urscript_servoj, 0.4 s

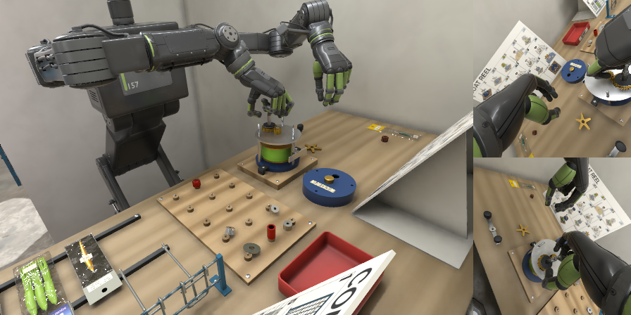R joints 97 2 -91 91 -115 68 -119, 460 157 136, 0 1 -100, 82 57 0, 25, tips 16 19 107, 17 75 108, 6 44 77, -10 41 63, -22 40 57. L joints 77 61 -59 98 79 -74 10, 535 291 172, 0 1 -100, -91 42 1, 20, tips 15 -29 124, 24 -64 125, 6 -64 125, -10 -40 66, -21 -39 60. Torso joints 358. Base. Camera 919 -343 408, -67 55 -49, 66 75 -7
servoj([1.7005, 0.0367, -1.5956, 1.5949, -1.9995, 1.1852, -2.0736]) # right
rq_move(188) # right
set_thumb([0.016, 0.019, 0.107]) # right
set_index([0.017, 0.075, 0.108]) # right
set_middle([0.006, 0.044, 0.077]) # right
set_ring([-0.010, 0.041, 0.063]) # right
set_little([-0.022, 0.040, 0.057]) # right
servoj([1.3505, 1.0582, -1.0325, 1.7177, 1.3840, -1.2978, 0.1804]) # left
rq_move(202) # left
set_thumb([0.015, -0.029, 0.124]) # left
set_index([0.024, -0.064, 0.125]) # left
set_middle([0.006, -0.064, 0.125]) # left
set_ring([-0.010, -0.040, 0.066]) # left
set_little([-0.021, -0.039, 0.060]) # left
set_torso([0.358])
set_base([0.000, 0.000, 0.0000])

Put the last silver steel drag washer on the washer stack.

servoj([1.7735, 0.0313, -1.5331, 1.5629, -1.9082, 1.2370, -2.1262]) # right
set_middle([0.006, 0.043, 0.075]) # right
set_ring([-0.010, 0.041, 0.065]) # right
set_little([-0.022, 0.040, 0.059]) # right
servoj([1.3508, 1.0571, -1.0329, 1.7168, 1.3835, -1.2980, 0.1806]) # left
rq_move(201) # left
set_thumb([0.014, -0.029, 0.124]) # left
set_middle([0.006, -0.065, 0.126]) # left
set_ring([-0.010, -0.040, 0.065]) # left
set_base([0.000, 0.000, 0.0002])
